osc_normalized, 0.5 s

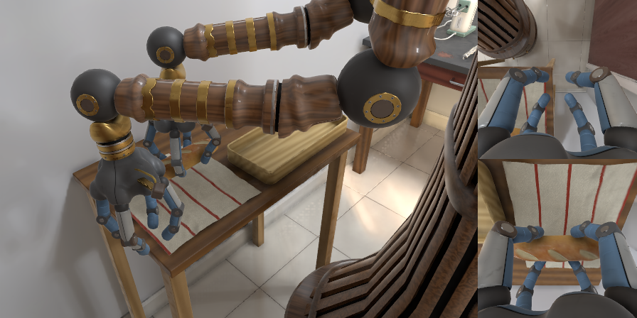R 556 89 91, 0 0 -100, 94 35 0, 77, tips 0 -49 178, 48 -1 177, 0 48 178, -49 0 178. L 497 344 109, -16 7 -98, -33 94 12, 52, tips 0 36 179, 36 0 179, 0 -36 179, -36 0 179. Base. Camera 124 756 679, 31 -73 -61, -93 -37 -4

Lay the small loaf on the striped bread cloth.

[-0.015, 0.173, -0.149, 0.003, 0.002, -0.008, 0.37, 0.000, 0.000, 0.000, 0.000, 0.000, 0.000, 0.000, 0.000, 0.000, 0.001, -0.010, 0.001, 0.001, 0.000, 0.000, 0.000, 0.000, 0.000, 0.47, 0.000, 0.000, 0.000, 0.000, 0.000, 0.000, 0.000, 0.000, 0.000, 0.000, 0.000, 0.000, 0.000, 0.000, 0.000]
